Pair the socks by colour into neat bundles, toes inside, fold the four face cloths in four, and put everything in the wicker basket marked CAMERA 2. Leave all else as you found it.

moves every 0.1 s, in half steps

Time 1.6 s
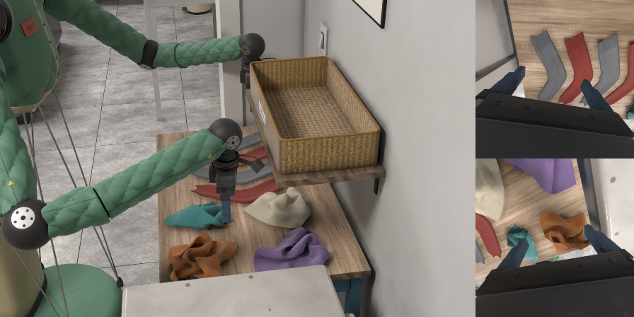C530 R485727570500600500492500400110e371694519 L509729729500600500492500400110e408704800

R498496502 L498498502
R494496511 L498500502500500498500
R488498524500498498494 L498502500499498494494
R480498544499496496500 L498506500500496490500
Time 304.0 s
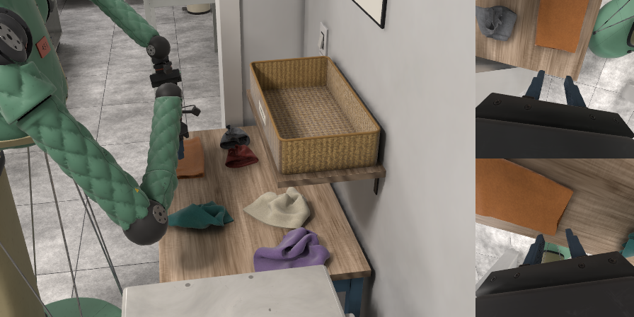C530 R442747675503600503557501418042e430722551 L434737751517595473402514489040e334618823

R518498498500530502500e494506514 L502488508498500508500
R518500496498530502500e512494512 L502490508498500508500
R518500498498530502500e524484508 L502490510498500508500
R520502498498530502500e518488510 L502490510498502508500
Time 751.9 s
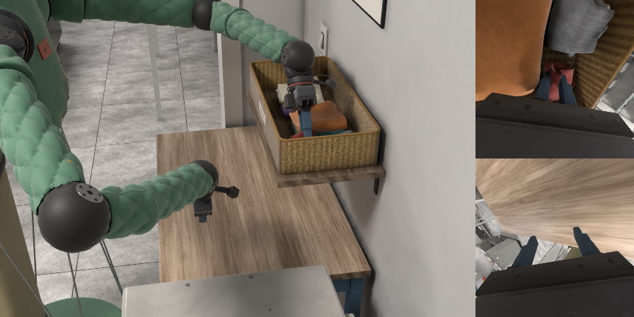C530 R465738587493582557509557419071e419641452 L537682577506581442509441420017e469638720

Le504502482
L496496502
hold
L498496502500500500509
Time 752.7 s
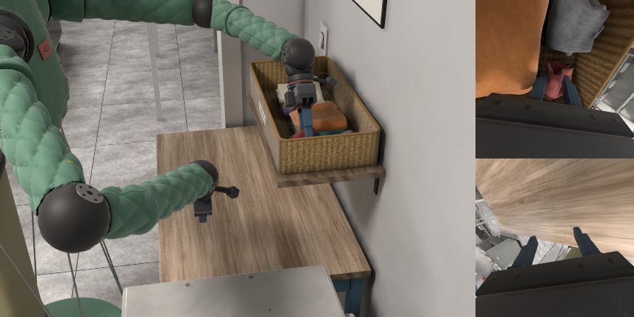C530 R465738587493582557509557419071e419641452 L537681577506581442509442419030e470636720

L496478514504500500500
L496474514504500500500
L496474514504500500500
L496470510508500502505
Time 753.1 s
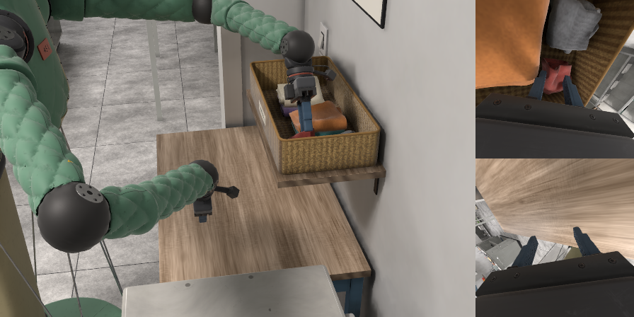C530 R465738587493582557509557419071e419641452 L537677580506583444509444418033e470633721

L496464508514500502500
L494460506520500502505
L492458506522500502500
L492460504520500502507e514450456
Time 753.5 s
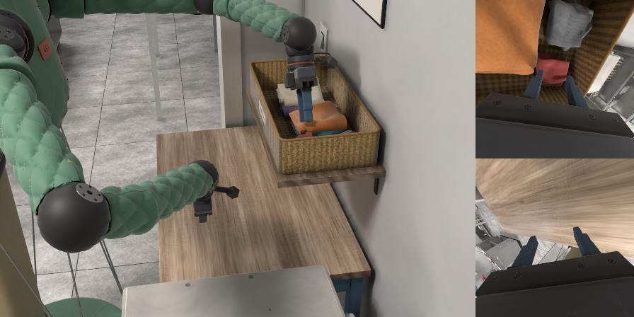C530 R465738587493582557509557419071e419641452 L536669581505589455510455411043e472624717

L492460500522500502500
L492464498522500502508
L490466494522500502500
L490466490522500502507
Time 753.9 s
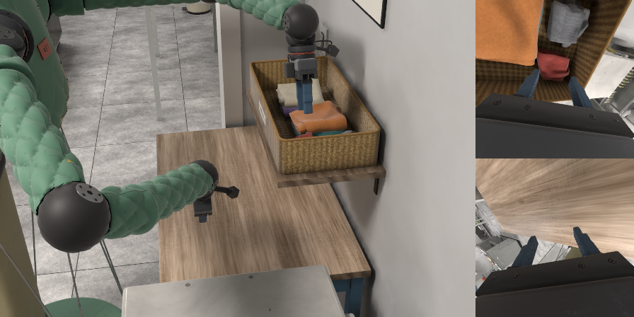C530 R465738587493582557509557419071e419641452 L535662580503595470510470405058e474612710

L490466486524500502500
L490470486522500502504
L490476488516500502500
L494484496510500500500
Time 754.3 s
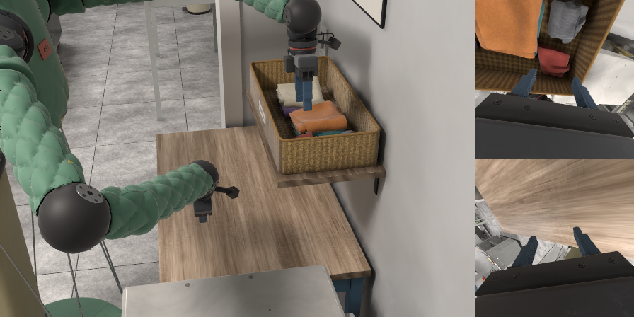C530 R465738587493582557509557419071e419641452 L534657577502599485511485402069e475604700

hold
hold
L496498504
hold
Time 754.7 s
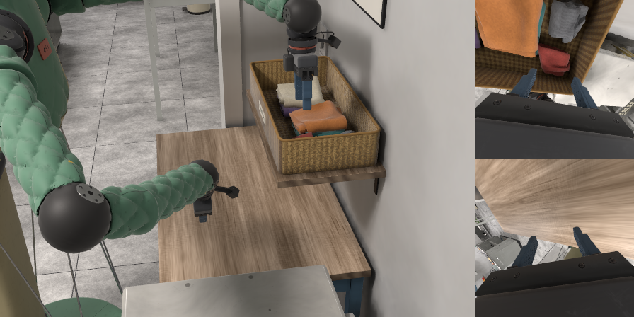C530 R465738588493582557509557419071e419641452 L533656577502599487511486401069e475603698

hold
hold
L498498500
L498498500
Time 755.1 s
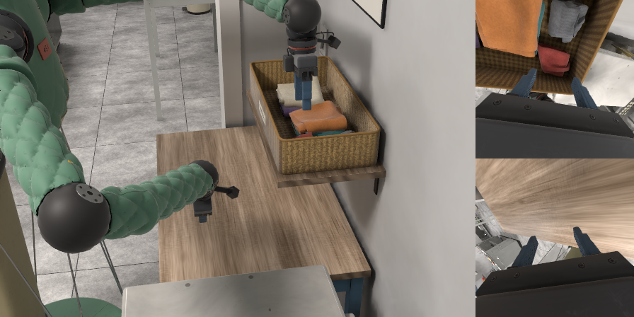C530 R465738587493582557509557419071e419641452 L533656576502599487511486401069e475603698

hold
hold
L492488516500500500506
L486480530500500500516e498498514
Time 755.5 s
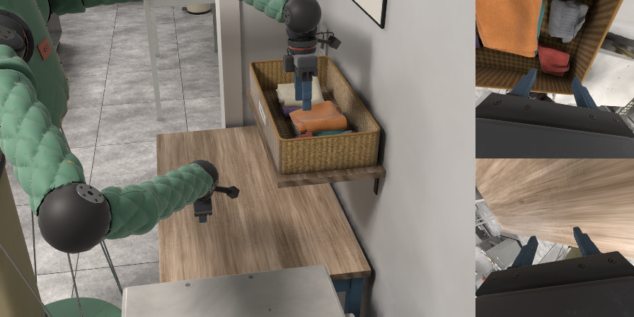C530 R465738587493582557509557419071e419641452 L533656577502599487511487401075e475603699

L482470546e496492530
L476466558500500500510e494492542
L476468566e492496550
L476474568500500502504e492496546
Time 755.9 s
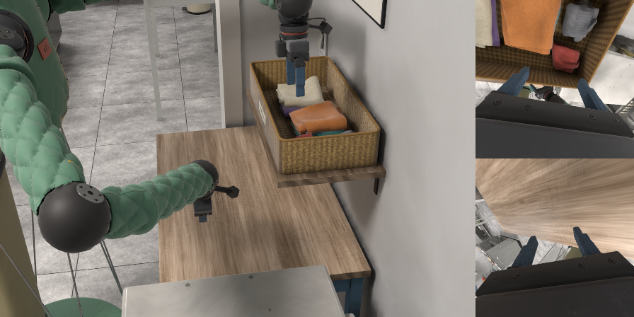C530 R465738588493582557509557419071e419641452 L529650588502599487511486402095e473599711

L476480568e490496548
L476484568500500500504
L476486568
L476486572500500500504
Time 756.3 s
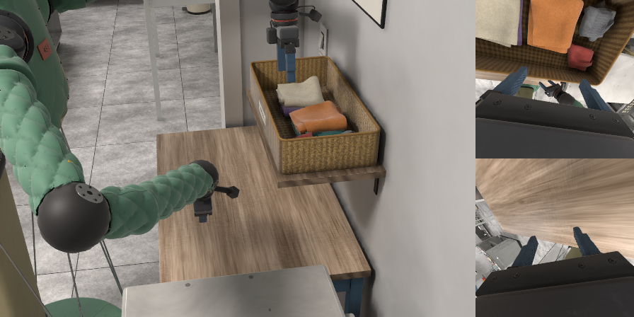C530 R465738587493582557509557419071e419641452 L525647603502599486511486402103e469598726

L476488572
L478492572e482508554
L482494560e486502538
L486496542
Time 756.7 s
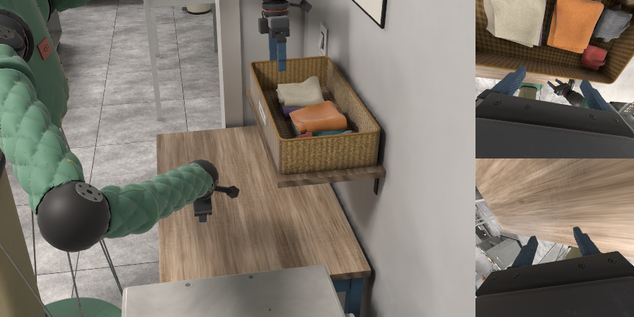C530 R465738588493582557509557419071e419641452 L521645617502599486511486402107e465597739

L490496522
hold
hold
hold
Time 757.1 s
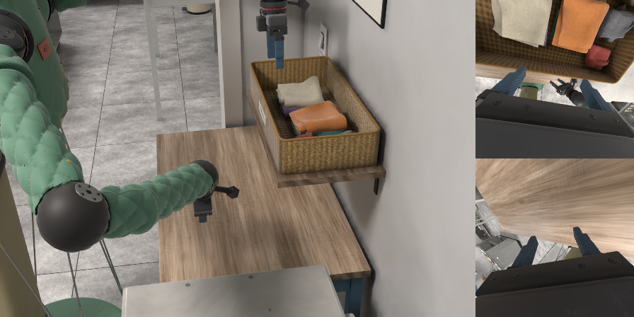C530 R465738587493582557509557419071e419641452 L520645619502599487511486402107e464597741

hold
hold
L496496506
hold
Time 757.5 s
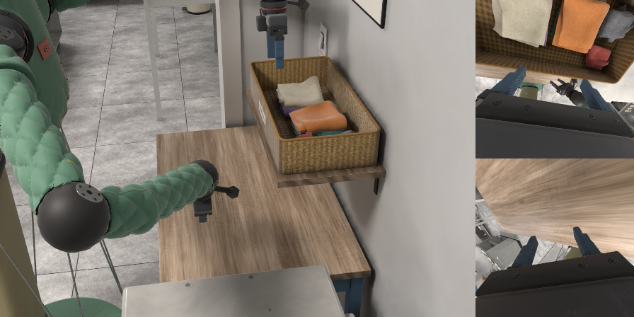C530 R465738588493582557509557419071e419641452 L520645620502599487511486402107e464597741

L498496504
hold
hold
hold
R496492500498500500503 L484498514
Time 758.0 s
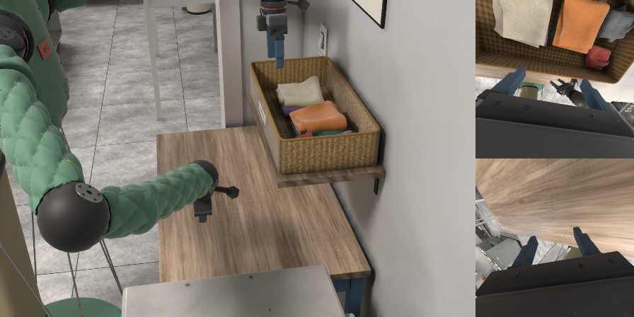C530 R465738587493582557509557419071e419641452 L520645620502599487511486402107e464597741

R492486498494500500507 L468498528
R490478496490500498500 L452498544500500500500
R486474494488500498506 L440498554502500500500
R486472492488500498500 L436498558
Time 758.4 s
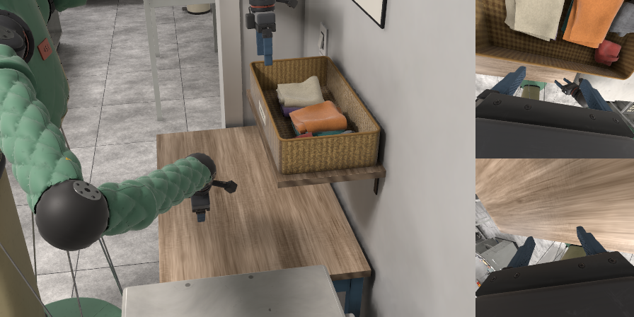C530 R464734586494585552509552415082e419639451 L511646628502599487511487401107e459598751

R486472492488500498505 L434500556502500502500e472500550
R488472492488500500500 L436502556502500502500
R486472494488500500505 L438504554
R486472494488500498500e514484506 L440506556502500502500
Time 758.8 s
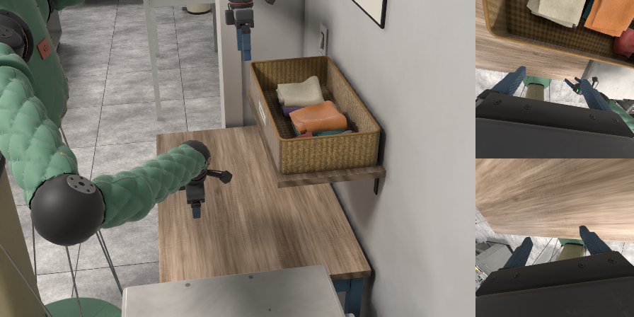C530 R461729584495589544509545411092e418636450 L498646639502599488511488401107e451598764

R486472496488500498504e514486506 L440504556
R486472496488500500500 L442504556502500500500
R486472496488500500500 L440506556504500500500
R484472496490500498500 L442510554504500502500
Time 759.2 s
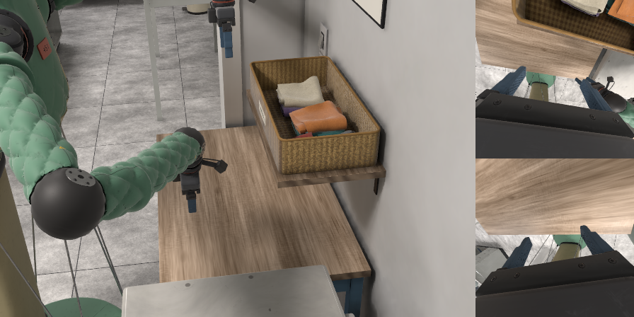C530 R459723583496593537510537408096e419633450 L486648651502599490511490401107e443599775

R486470496490500498504 L440514554504500502500
R486472496490500500500 L442520554504500502500e462508540
R486472496490500500500 L444522552504500502500
R484472496490498500500 L444526554504500500500
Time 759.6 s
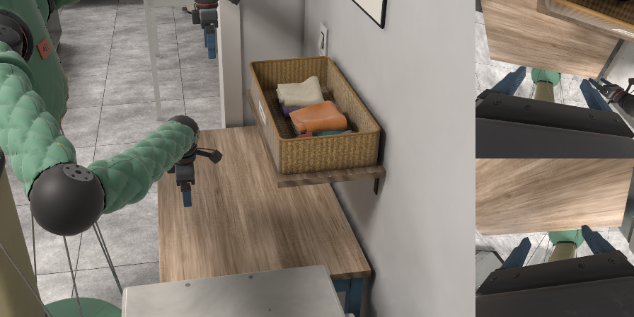C530 R456717581497595530510530405100e419631450 L474653662501600493511493401107e433600785

R486472498490500498504 L444530554504500500500
R486472498490500498500 L446534554504500502500
R484470498490500500500 L446538552504500502500
R484470496490500500500 L446540550504500500500
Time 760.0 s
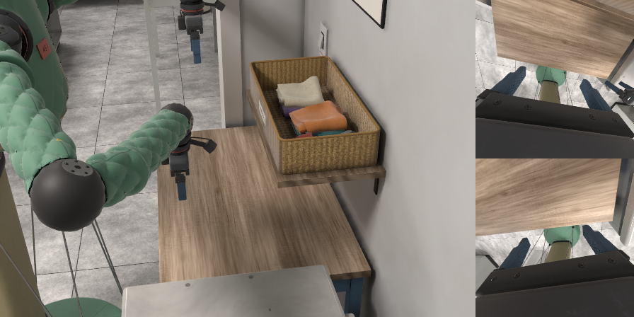C530 R453712580497597523510523403104e420629450 L462660673501600496511496401107e422604795

R484472498490500498505 L448542550504500500500
R484472498490500498500 L448544552506500502500e454520532
R486472498492500500500 L450544550e450518534
R488476498492500500500e516490506 L458538542504500500500
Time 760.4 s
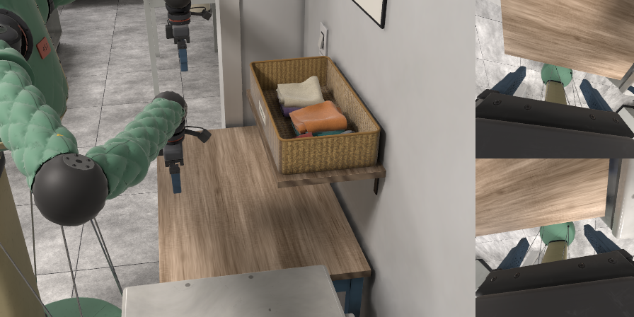C530 R451706580498599516510517402109e421627451 L452670684500600499511499401107e411608803

R490484500e516492510 L470526528
R494490500 L484512514
hold
L498498500
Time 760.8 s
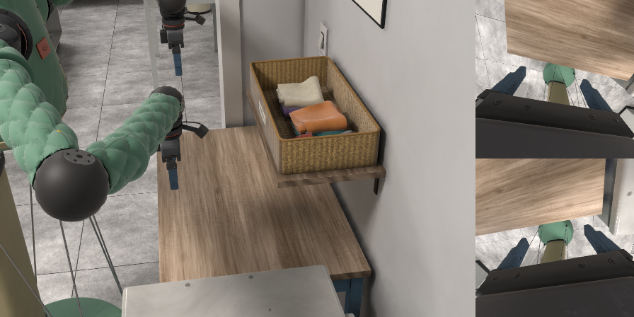C530 R449704580498599514510514402109e422626451 L448674687500600500511500401107e406610806

hold
hold
hold
L496498500
L498500498
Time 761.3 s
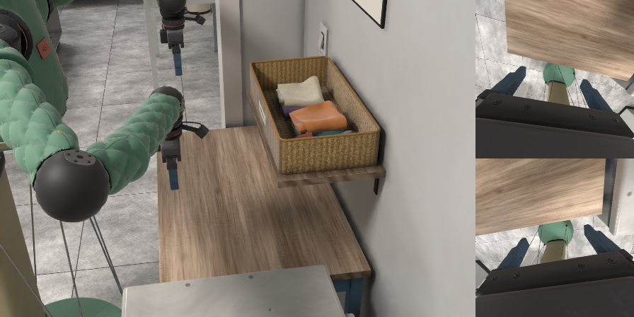C530 R449704579498599514510514402109e422626451 L448674687500600500511500401107e406610806

hold
hold
hold
hold
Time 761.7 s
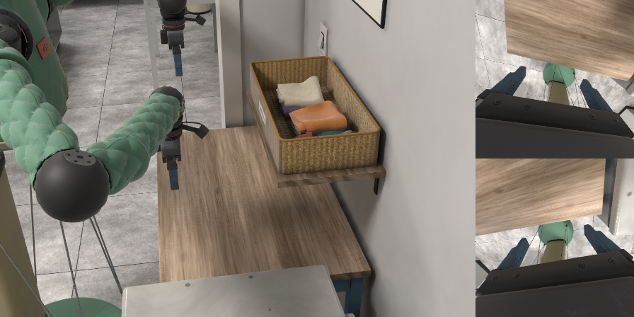C530 R449704579498599514510514402109e422626451 L448674687500600500511500401107e407610805

hold
hold
hold
hold
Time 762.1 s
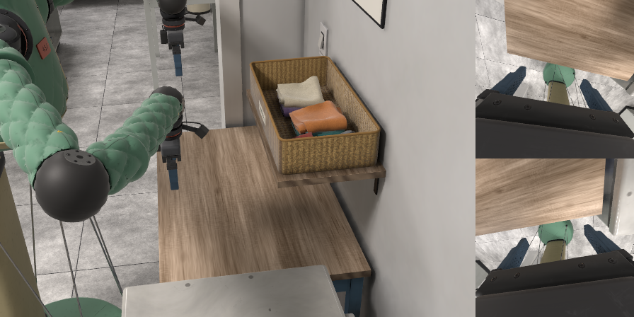C530 R449704579498599514510514402109e422626451 L448674687500600500511500401107e407610805

done
